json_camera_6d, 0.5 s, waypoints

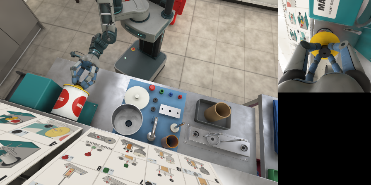R -282 -44 674, -27 89 -36, 54 45 71, 35, tips 0 -27 158, 27 0 159, 0 27 158, -27 0 158. Base. Camera 850, 2 -37 -93
{"arm": {"position": [-0.282, -0.044, 0.674], "rotation": [-0.800, 0.000, 0.600, 0.536, 0.452, 0.713], "gripper": 0.035, "thumb": [0.000, -0.027, 0.158], "index": [0.027, 0.000, 0.159], "middle": [0.000, 0.027, 0.158], "ring": [-0.027, 0.000, 0.158]}, "base": [0.000, 0.000, 0.000]}

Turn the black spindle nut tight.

{"arm": {"position": [-0.282, -0.043, 0.674], "rotation": [-0.649, 0.106, 0.753, 0.710, 0.439, 0.551], "gripper": 0.017, "thumb": [0.000, 0.003, 0.139], "index": [-0.016, 0.000, 0.127], "middle": [0.000, -0.015, 0.128], "ring": [0.015, 0.000, 0.128]}, "base": [0.000, 0.000, 0.000]}
